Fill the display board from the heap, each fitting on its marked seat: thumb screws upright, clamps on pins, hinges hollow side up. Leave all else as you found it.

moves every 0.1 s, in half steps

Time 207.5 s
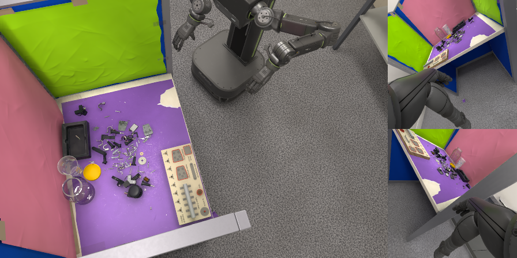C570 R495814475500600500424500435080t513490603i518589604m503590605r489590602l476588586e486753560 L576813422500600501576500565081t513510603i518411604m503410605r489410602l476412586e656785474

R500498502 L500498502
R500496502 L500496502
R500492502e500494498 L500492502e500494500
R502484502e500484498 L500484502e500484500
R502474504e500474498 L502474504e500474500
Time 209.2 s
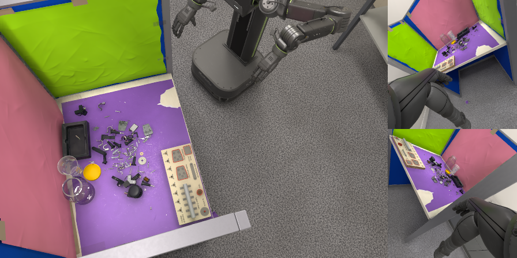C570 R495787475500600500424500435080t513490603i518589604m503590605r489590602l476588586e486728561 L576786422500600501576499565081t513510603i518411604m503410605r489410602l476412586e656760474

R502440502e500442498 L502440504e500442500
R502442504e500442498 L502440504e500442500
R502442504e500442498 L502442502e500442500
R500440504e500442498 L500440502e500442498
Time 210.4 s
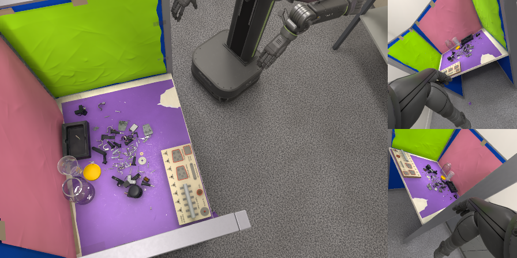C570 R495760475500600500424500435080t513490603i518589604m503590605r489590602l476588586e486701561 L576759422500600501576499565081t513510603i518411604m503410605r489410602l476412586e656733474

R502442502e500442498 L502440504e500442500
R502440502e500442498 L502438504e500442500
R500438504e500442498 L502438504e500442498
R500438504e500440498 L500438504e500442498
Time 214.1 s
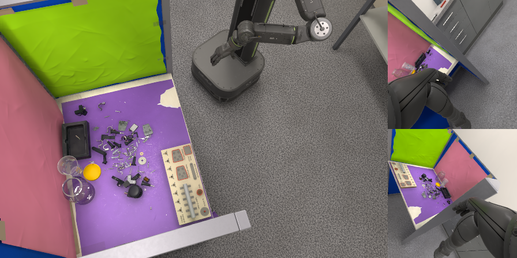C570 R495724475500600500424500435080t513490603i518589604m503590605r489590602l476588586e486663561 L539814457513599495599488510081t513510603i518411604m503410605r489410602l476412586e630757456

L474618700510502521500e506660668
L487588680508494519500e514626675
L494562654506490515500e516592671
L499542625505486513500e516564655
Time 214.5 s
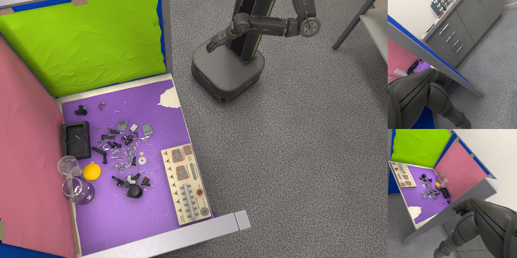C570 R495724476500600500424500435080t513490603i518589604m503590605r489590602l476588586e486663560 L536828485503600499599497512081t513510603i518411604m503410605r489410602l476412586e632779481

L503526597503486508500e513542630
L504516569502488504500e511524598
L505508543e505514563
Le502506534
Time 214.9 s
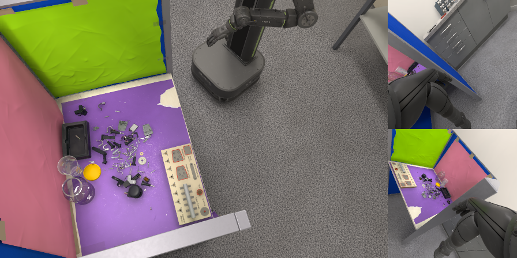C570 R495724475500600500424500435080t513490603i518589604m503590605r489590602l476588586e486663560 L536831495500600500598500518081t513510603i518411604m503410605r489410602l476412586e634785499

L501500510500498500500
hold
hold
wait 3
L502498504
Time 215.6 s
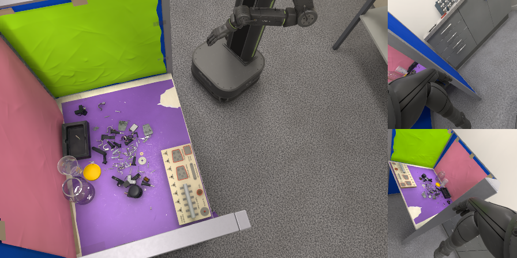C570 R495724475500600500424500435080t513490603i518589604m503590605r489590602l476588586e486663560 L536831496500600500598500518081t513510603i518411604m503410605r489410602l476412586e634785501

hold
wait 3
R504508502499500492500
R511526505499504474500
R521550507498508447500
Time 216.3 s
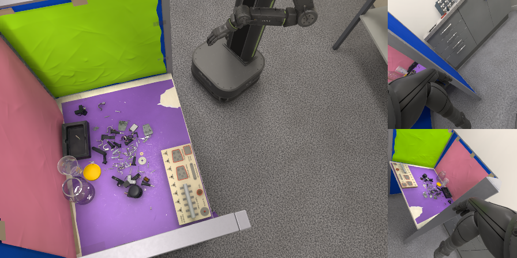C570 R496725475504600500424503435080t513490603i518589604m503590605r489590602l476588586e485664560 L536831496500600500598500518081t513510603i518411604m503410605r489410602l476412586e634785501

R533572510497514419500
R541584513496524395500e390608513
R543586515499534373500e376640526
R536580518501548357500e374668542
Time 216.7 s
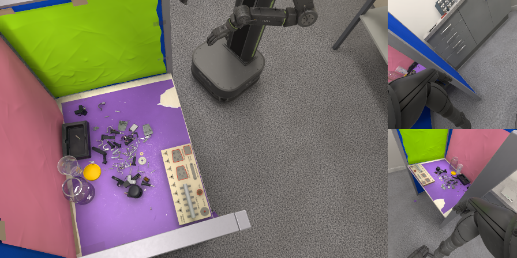C570 R503737476550587496428539443080t513490603i518589604m503590605r489590602l476588586e470678562 L536831496500600500598500518081t513510603i518411604m503410605r489410602l476412586e634785501

R520570520504560349500e384686559
R496562520508570348500e400698581
R469558521511578354500e425692592
R445558524516580365500e448680603 Le498504498
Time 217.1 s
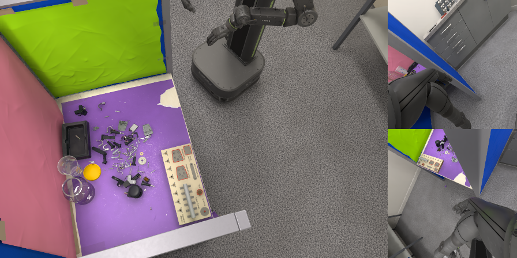C570 R506745478592527472463586464080t513490603i518589604m503590605r489590602l476588586e454706572 L536831496500600500598500518081t513510603i518411604m503410605r489410602l476412586e634785501

R430560526520576384500e470658603
R428558528519568404500e487630595
R436554527517554427500e497594578
R455540521512538451500
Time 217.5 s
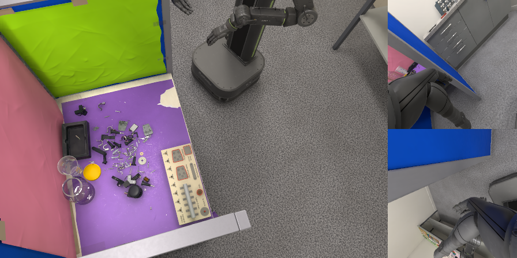C570 R495752481577482439506598479080t513490603i518589604m503590605r489590602l476588586e450727587 L536831496500600500598500518081t513510603i518411604m503410605r489410602l476412586e634785501

R474524513507522473500
hold
hold
hold
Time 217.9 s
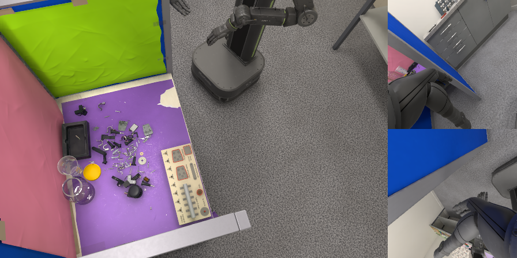C570 R492755482568475431516597481080t513490603i518589604m503590605r489590602l476588586e450731591 L536831496500600500598500518081t513510603i518411604m503410605r489410602l476412586e634785501

R502500502
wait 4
R504498502
hold
hold
hold
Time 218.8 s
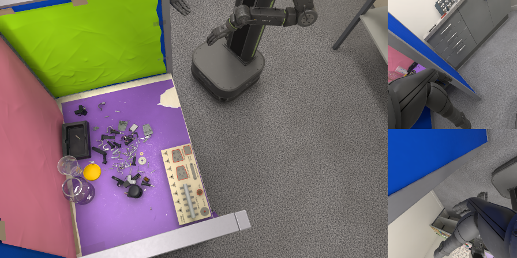C570 R492755482568475431516597481080t513490603i518589604m503590605r489590602l476588586e450731591 L536831496500600500598500518081t513510603i518411604m503410605r489410602l476412586e634785501

hold
R504498500500500496500
R509496495501504490500
R516494488501510478500
R522490480502518462500e509546495
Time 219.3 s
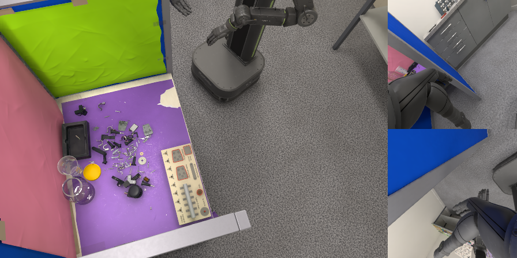C570 R493755481565471429522596481080t513490603i518589604m503590605r489590602l476588586e450732590 L536831496500600500598500518081t513510603i518411604m503410605r489410602l476412586e634785501

R525488473505528444500e515566496
R526486469507536426500e521582496
R518486466511542411500e530598500
R508490469515548393500e542614503
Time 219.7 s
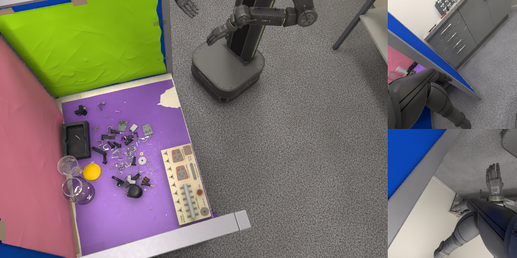C570 R496752475536455418553582478080t513490603i518589604m503590605r489590602l476588586e453743590 L536831496500600500598500518081t513510603i518411604m503410605r489410602l476412586e634785501

R491498475519554375500e555626511
R468512484523560360500
R448534500526566348500
R427562520527570338500e603640546
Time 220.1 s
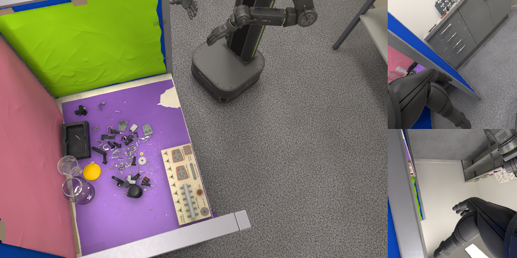C570 R489754472475461411587532462080t513490603i518589604m503590605r489590602l476588586e462762592 L536831496500600500598500518081t513510603i518411604m503410605r489410602l476412586e634785501

R414594544528574330500e620634558
R411626572527578326500e635624570
R414654601527584324500
R426678628526588328500
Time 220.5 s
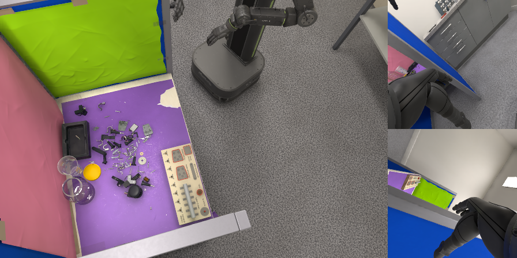C570 R474774483431522430562466429080t513490603i518589604m503590605r489590602l476588586e480781601 L536831496500600500598500518081t513510603i518411604m503410605r489410602l476412586e634785501

R446692653525592336500
R471694674524594348500
R494688687524596362500
R516672693524594378500
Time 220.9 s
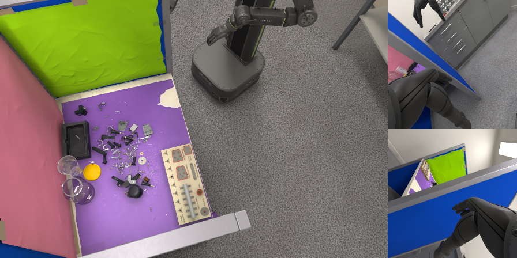C570 R469806509450580468486456411080t513490603i518589604m503590605r489590602l476588586e503790615 L536831496500600500598500518081t513510603i518411604m503410605r489410602l476412586e634785501

R532650689527588394500e628498577
R542624676525580410500e609488567
R546598656525570426500e590482557
R541574630521558444500e573482543
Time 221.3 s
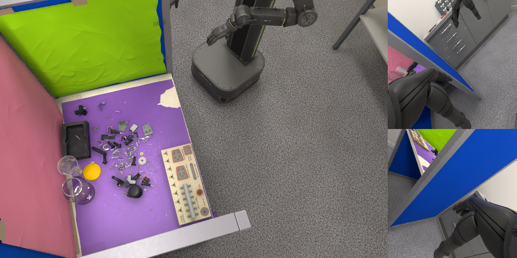C570 R476825536486599493436486424080t513490603i518589604m503590605r489590602l476588586e521789627 L536831496500600500598500518081t513510603i518411604m503410605r489410602l476412586e634785501

R535550597517544460500
R525530563511528475500
hold
hold
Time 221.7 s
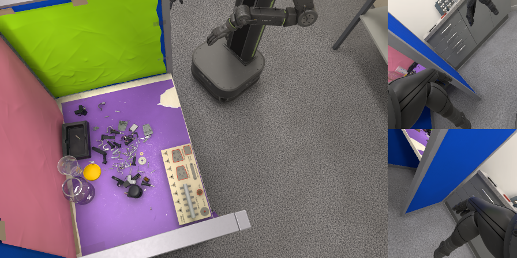C570 R480830547500600499424499435080t513490603i518589604m503590605r489590602l476588586e528787631 L536831496500600500598500518081t513510603i518411604m503410605r489410602l476412586e634785501

R502502504502502498500
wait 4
R500500500
hold
hold
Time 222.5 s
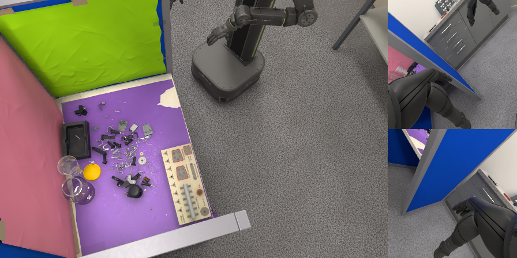C570 R480831547500600500424500435080t513490603i518589604m503590605r489590602l476588586e529787631 L536831496500600500598500518081t513510603i518411604m503410605r489410602l476412586e634785501

R500500500 B500501500
B503506500
B506514500
R500500496 B511524499
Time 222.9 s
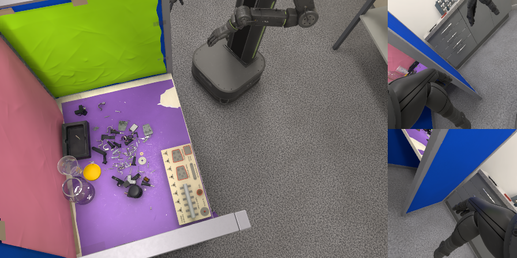C570 R481831544500600500424500435080t513490603i518589604m503590605r489590602l476588586e529787628 L537831493501600500598500518081t513510603i518411604m503410605r489410602l476412586e634785498

B515533499
B518541499
B521547499
L500500500 B524553499
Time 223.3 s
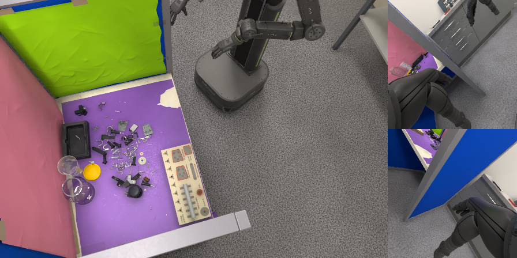C570 R487831525500600500424500435080t513490603i518589604m503590605r489590602l476588586e535787611 L543831474500600500598500518081t513510603i518411604m503410605r489410602l476412586e639785481

B526558499
B527562499
B528564498
B529565498
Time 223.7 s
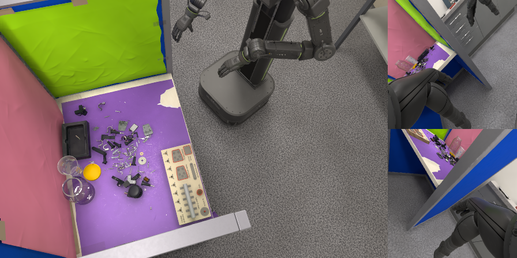C570 R494831497500600500423500436080t513490603i518589604m503590605r489590602l476588586e543787584 L550831446500600500598500517081t513510603i518411604m503410605r489410602l476412586e647785454

B529564498
B528562499
B526559499
B524554499
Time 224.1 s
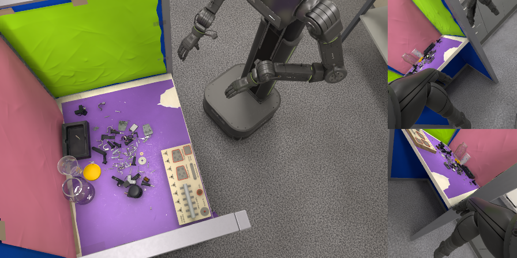C570 R502831470500600500423500436080t513490603i518589604m503590605r489590602l476588586e551787557 L558831419500600500599500517081t513510603i518411604m503410605r489410602l476412586e654785426

B522548499
B519541499
B515534499
B511526499
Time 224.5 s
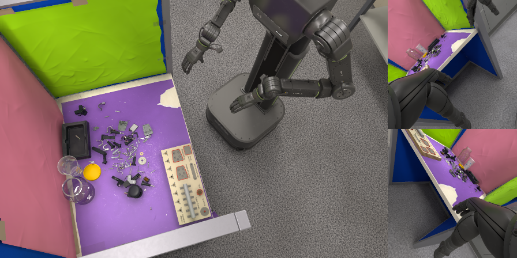C570 R507831453500600500423500436080t513490603i518589604m503590605r489590602l476588586e556787538 L563831402500600501599500517081t513510603i518411604m503410605r489410602l476412586e659785407

B507517500
B504507500
B504503500
B510504499
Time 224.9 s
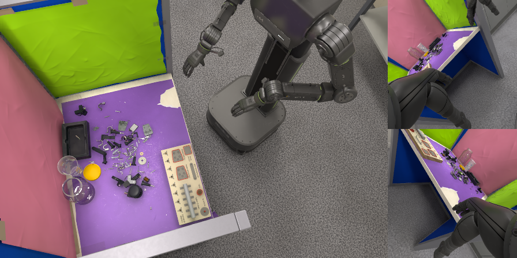C570 R507831450500600500423500436080t513490603i518589604m503590605r489590602l476588586e557787533 L563831399500600500599500517081t513510603i518411604m503410605r489410602l476412586e660785402

B519508499
B528511499
B536515499
B544518498
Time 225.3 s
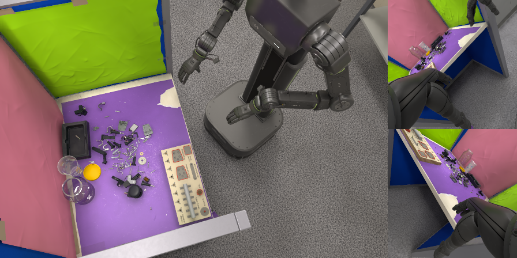C570 R501831438500600500423500437080t513490603i518589604m503590605r489590602l476588586e552787523 L556831387500600500599500516081t513510603i518411604m503410605r489410602l476412586e655785392

B550520498
B555522498
B559524498
B563526497
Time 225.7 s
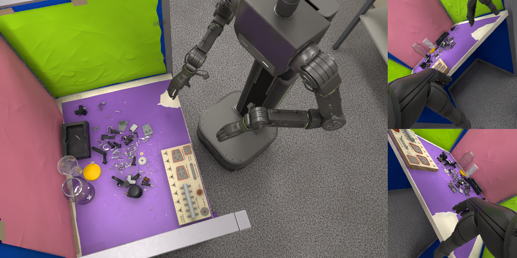C570 R489831416500600500422500437080t513490603i518589604m503590605r489590602l476588586e541787502 L544831365500600500599500516081t513510603i518411604m503410605r489410602l476412586e643785370

B565527497
B567527497
B567527498
B566527498
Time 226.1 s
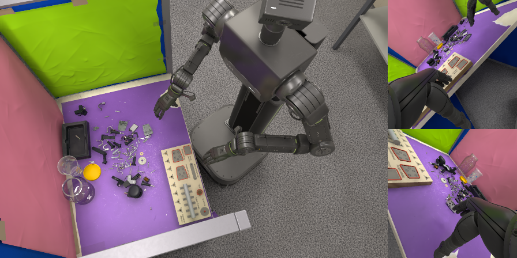C570 R474831390500600500422500438080t513490603i518589604m503590605r489590602l476588586e527787476 L528831338500600500599500515081t513510603i518411604m503410605r489410602l476412586e628785343

B564526497
B561525497
B557524498
B552522498
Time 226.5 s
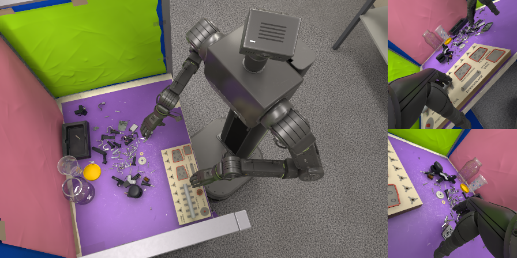C570 R460831367500600500421500438080t513490603i518589604m503590605r489590602l476588586e514787452 L515831314500600500599499514081t513510603i518411604m503410605r489410602l476412586e614785318

B546519498
B539516498
B531512499
B524509499
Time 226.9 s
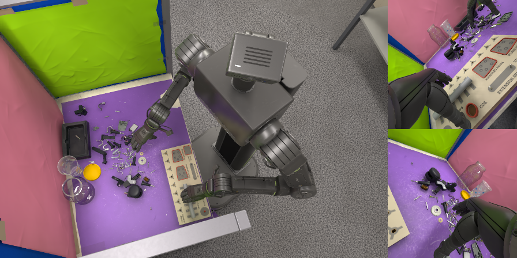C570 R452831353500600500421500439080t513490603i518589604m503590605r489590602l476588586e505787436 L506831300500600501599499514081t513510603i518411604m503410605r489410602l476412586e604785302

B515506500
B507503500
hold
hold
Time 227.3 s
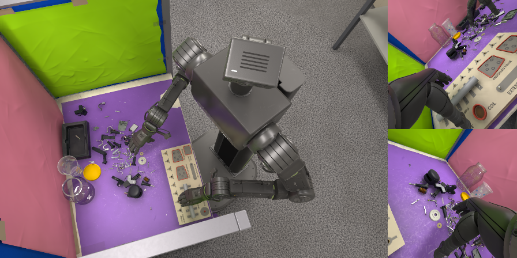C570 R451831350500600500421500439080t513490603i518589604m503590605r489590602l476588586e503787432 L505831297500600500599500514081t513510603i518411604m503410605r489410602l476412586e602785298

hold
hold
hold
hold
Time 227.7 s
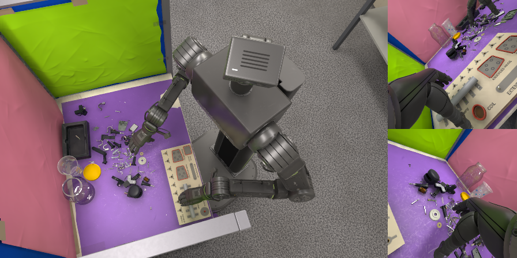C570 R450831350500600500421500439080t513490603i518589604m503590605r489590602l476588586e503787432 L505831298500600500599500514081t513510603i518411604m503410605r489410602l476412586e602785298

hold
hold
hold
Ri499500500m500490501r500495501l500499500
Ri497500500m500463490r500472499l501485506
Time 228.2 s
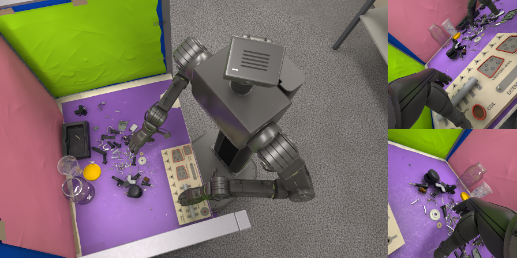C570 R451831351500600500421500439080t513490603i518589604m503588605r489589602l476588586e503787432 L505831298500600500599500514081t513510603i518411604m503410605r489410602l476412586e602785298

Ri496500500m501450470r501448478l504459500
Ri496500500m502461461r502452460l506447479
Rm502481469r501472456l504461462
Rr500492474l502484466
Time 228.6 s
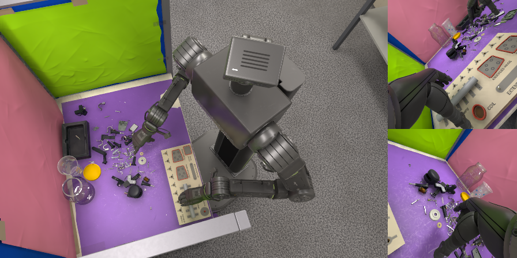C570 R451831351500600500421500439061t513490603i513588604m505538570r491535567l482534570e503787432 L505831298500600500599500514081t513510603i518411604m503410605r489410602l476412586e602785298

Rm500498494r501499492
Rm500500496r500500498l500500494
R496500504498504498500t500505501i500495501m500500497r501500497l501500496 L507500505504498498500
R484502512495516491500t500510501i500489501 L521498513512494497500
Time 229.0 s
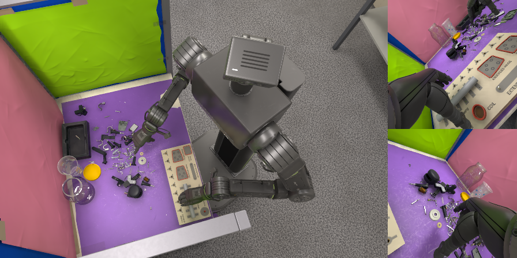C570 R450831351500600500421500439059t513490603i513586605m505537563r491534558l482532552e503787432 L505831298500600501599499514081t513510603i518411604m503410605r489410602l476412586e602785298

R467502522492530485500t500512501i500488501r500500498 L540498523523490493500
R452504535486544478500t500513500i500491499 L560498535533486490500
R439506543483556472500t500512500i500492499 L577502545544482487500
R427508552480566467500t500512500i500490500 L594506555554478484500
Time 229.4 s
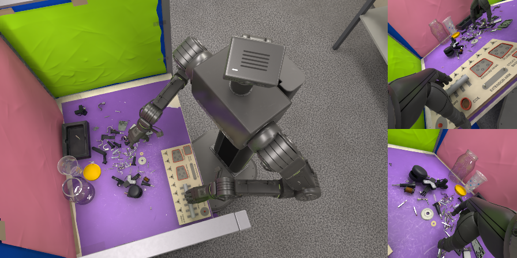C570 R445831355510599493411506455036t513505604i513573605m505536563r492533556l483533550e503788431 L512831303504599516598493520081t513510603i518411604m503410605r489410602l476412586e608782299

R419508557478574463500t500504500i500497500 L602514560560474483500
R416510561476578461500t501516498i501485498m500500498r500500498l500500499 L605522563563474481500
R419510559476576461500t500502500i500497500m499500500r500501500l499500500 L602530558558474483500
R427510554478570465500t500502500i500496500m500500501l500500501 L592534553552478484500
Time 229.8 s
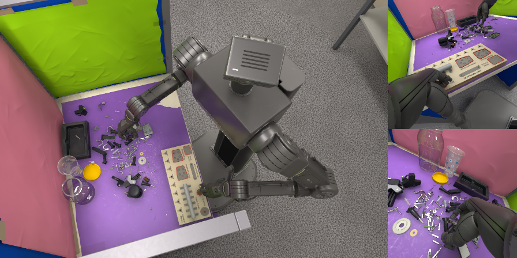C570 R432833363523594474403522491018t513518604i513560605m505536561r492534555l482533549e502790426 L528833313508588547593476528081t513510603i518411604m503410605r489410602l476412586e619772300

R436508547481560470500t500506499i500493499m500500501l500500501e475510475 L579534546546480485500
R449506538487550476500t501522495i502478494m500500498r500500498l501501498e468502494 L564530538538484488500
R460504530490538483500t500501500i500499500m500500499r500499500l501500500e467496508 L549524528529488491500
Rt499494501i499508501m500500501
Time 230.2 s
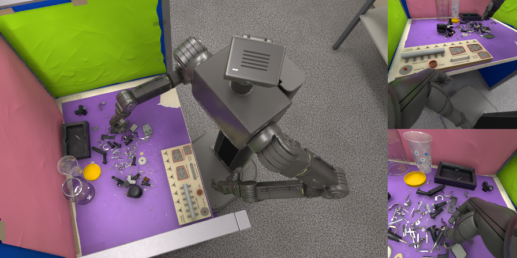C570 R424834369527587458408536516001t514529602i514548602m505536561r492534554l482533549e498791424 L539838320508575566588464530081t513510603i518411604m503410605r489410602l476412586e624765298

Ri498514503m500500501r500500501l500500501 L515508508
Rm500500501
hold
hold
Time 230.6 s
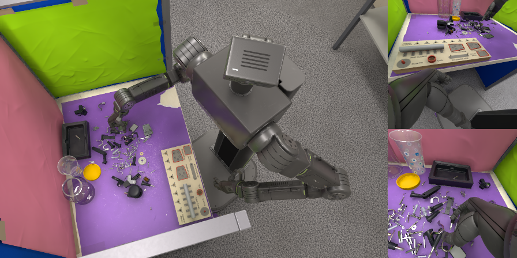C570 R422834370527586456410538520020t512517604i512562605m505536562r492534555l482533550e496791424 L541838321508572569588462530081t513510603i518411604m503410605r489410602l476412586e625764297

hold
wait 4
R506510487506498499500
R511520475510496499500 L500500500
R514534465514494500500
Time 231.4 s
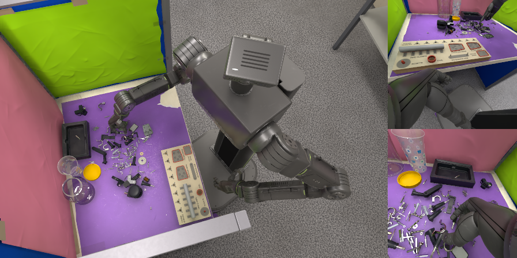C570 R423836368527587459410538520020t512517604i512562605m505536562r492534555l482533550e496791423 L541838321508572568588462530081t513510603i518411604m503410605r489410602l476412586e625765297

R514542465514494500500
R511544475
R508540487506498499500
R505528495
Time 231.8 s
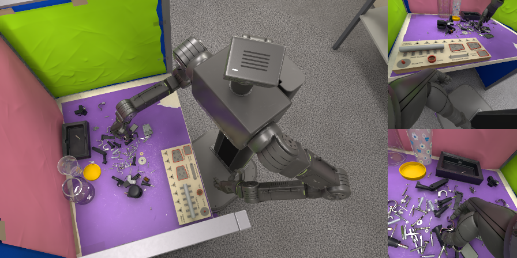C570 R425842364529589464409537520020t512517604i512562605m505536562r492534555l482533550e496793419 L541839321508572569588462530081t513510603i518411604m503410605r489410602l476412586e625765297

hold
hold
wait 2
Rt500503500i500497500
Rt500505500i500492500
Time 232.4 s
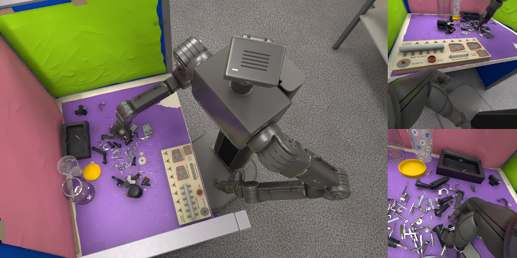C570 R425844364529589465409537520019t512517604i512561605m505536562r492534555l482533550e496793419 L541839321508572569588462530081t513510603i518411604m503410605r489410602l476412586e625765297

Ri500495500
Rt500504500i500495500
Rt500504500i500495500
Rt501500500i500498500
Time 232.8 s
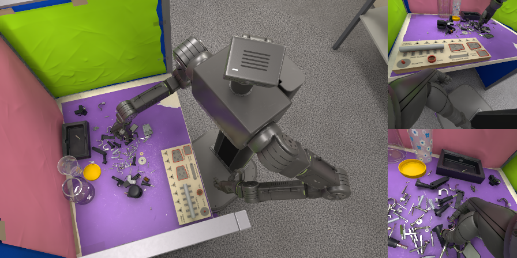C570 R425844364529589465409537520012t512521604i512556606m505536562r492534555l482533550e496793419 L541839321508572569588462530081t513510603i518411604m503410605r489410602l476412586e625765297

Rt501504499i501494498m500500498r500500498l500500499
Ri501495498m500500497l500500498
Rt500507499i501493499r500500497
Ri501494499m500500497l500500498
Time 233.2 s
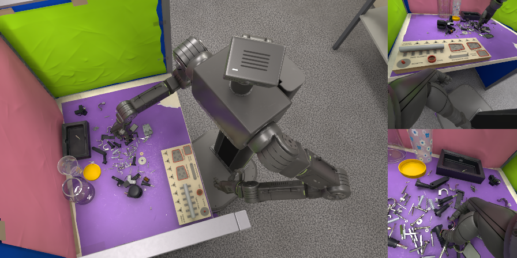C570 R425844364529589465409537520012t513521604i513555605m505536560r492534553l482533548e496793419 L541839321508572569588462530081t513510603i518411604m503410605r489410602l476412586e625765297

Rr500500498l500500498
Rm500500498r500500498
hold
hold
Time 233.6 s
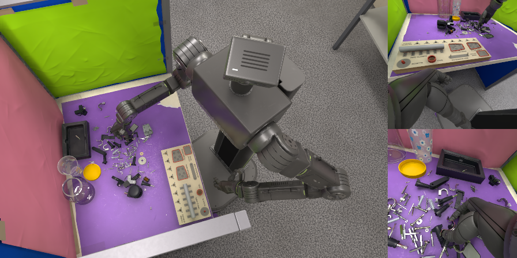C570 R425844364529589465409537520011t513521605i513555606m505536558r492534551l482533546e496793419 L541839321508572569588462530081t513510603i518411604m503410605r489410602l476412586e625765297

R500498500
R500494500
R500488500
R500480502
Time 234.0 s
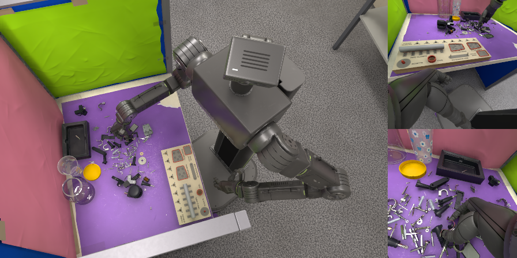C570 R425843364529589465409537520011t512521605i513555606m505536558r492534551l482533546e496793419 L541839321508572569588462530081t513510603i518411604m503410605r489410602l476412586e625765297

R500472502
R500464500
R500462500
R500470500
